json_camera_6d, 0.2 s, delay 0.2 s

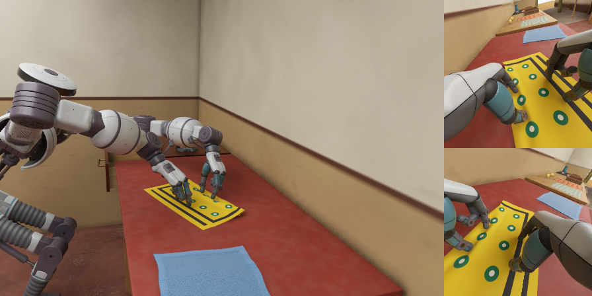R -154 200 1379, 21 87 44, 62 23 -75, 36, tips 21 19 153, 21 97 155, 9 54 93. L -58 183 1456, -29 96 6, -61 -23 76, 35, tips 22 -20 154, 21 -96 155, 9 -54 93. Base. Camera 1379, 4 -96 -26
{"right": {"position": [-0.154, 0.200, 1.379], "rotation": [0.756, -0.430, 0.493, 0.621, 0.233, -0.749], "gripper": 0.036, "thumb": [0.021, 0.019, 0.153], "index": [0.021, 0.097, 0.155], "middle": [0.009, 0.054, 0.093]}, "left": {"position": [-0.058, 0.183, 1.456], "rotation": [-0.737, -0.180, -0.652, -0.613, -0.230, 0.756], "gripper": 0.035, "thumb": [0.022, -0.020, 0.154], "index": [0.021, -0.096, 0.155], "middle": [0.009, -0.054, 0.093]}, "base": [0.000, 0.000, 0.000]}

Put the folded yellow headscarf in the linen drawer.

{"right": {"position": [-0.153, 0.204, 1.378], "rotation": [0.758, -0.428, 0.492, 0.620, 0.239, -0.747], "gripper": 0.000, "thumb": [0.023, 0.046, 0.148], "index": [0.024, 0.071, 0.150], "middle": [0.009, 0.053, 0.087]}, "left": {"position": [-0.057, 0.188, 1.455], "rotation": [-0.734, -0.181, -0.654, -0.613, -0.237, 0.754], "gripper": 0.000, "thumb": [0.023, -0.047, 0.148], "index": [0.025, -0.071, 0.150], "middle": [0.009, -0.054, 0.087]}, "base": [0.000, 0.000, 0.000]}
